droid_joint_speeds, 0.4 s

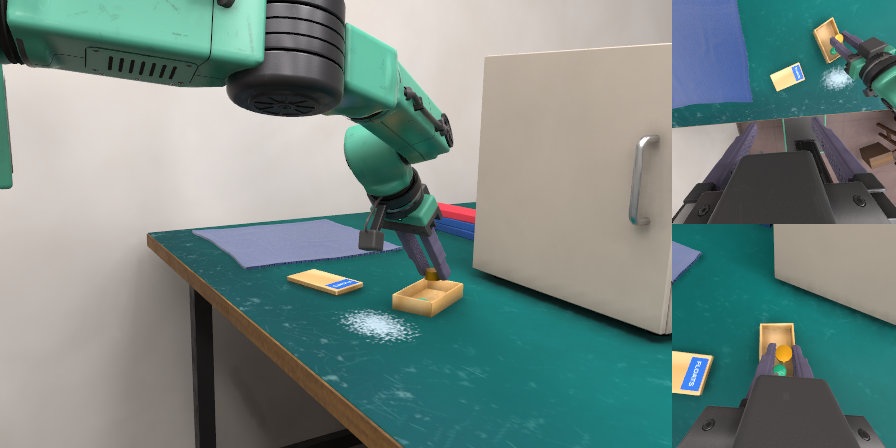R joints 85 18 -106 54 -101 37 -153, 654 -19 55, 59 21 -78, 34 -94 0, 23. L joints 121 36 -102 89 115 -97 52, 504 153 285, 0 0 -100, 0 -100 0, 80. Torso joints 688. Camera 109 -698 296, 48 85 -20, 87 -49 1

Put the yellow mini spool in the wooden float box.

[-0.07, -0.16, 0.03, -0.23, 0.05, -0.01, -0.09, 0.76, 0.00, 0.00, 0.00, 0.00, 0.00, 0.00, 0.00, 0.00, 0.000]
